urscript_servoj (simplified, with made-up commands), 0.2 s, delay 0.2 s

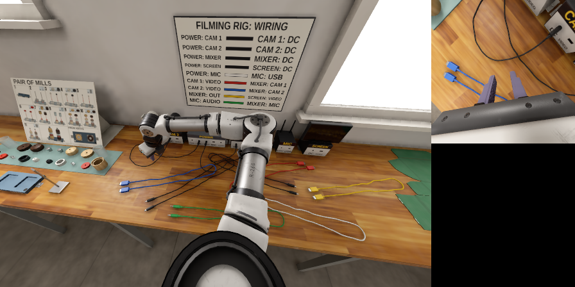R joints 18 98 -94 108 86 -67 30, 664 345 943, 16 28 -94, 88 -47 1, 31. Torso joints 665. Base. Camera 251 10 1460, 71 8 -70, 12 -99 0
servoj([0.3126, 1.7029, -1.6464, 1.8906, 1.4946, -1.1707, 0.5283])
rq_move(184)
set_torso([0.665])
set_base([0.000, 0.000, 0.0000])

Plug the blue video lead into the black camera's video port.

servoj([0.1354, 1.6527, -1.6181, 1.8199, 1.5968, -1.1707, 0.1079])
set_torso([0.666])
